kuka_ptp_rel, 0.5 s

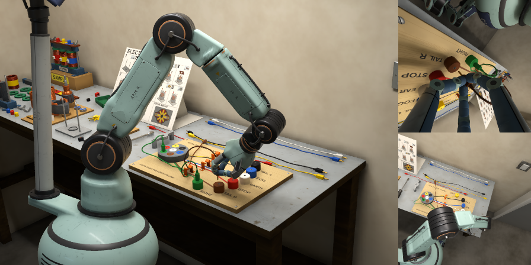R joints 61 23 115 30 80 -166, 209 -215 87, 7 68 -73, 5 73 69, 4, tips 0 -5 144, 11 4 146, -12 4 146. Torso joints 241. Base. Camera -943 -977 782, 75 54 -38, 57 -82 -5

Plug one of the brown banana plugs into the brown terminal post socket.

PTP_REL {A1 -0.10, A2 0.42, A3 -0.01, A4 0.10, A5 -0.38, A6 -0.15}
GRIP(0.0)
